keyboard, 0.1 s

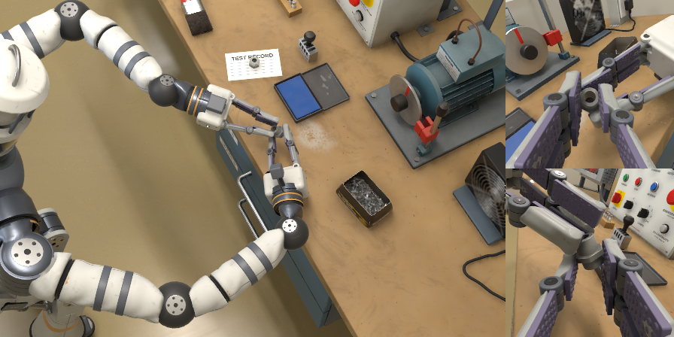R 78 1525 803, -8 11 99, 95 -29 11, 22. L 51 1497 815, 95 17 -28, -31 25 -92, 16. Camera 1601, 1 90 43, 100 -1 0

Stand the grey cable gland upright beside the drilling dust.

R> z15 L> x15
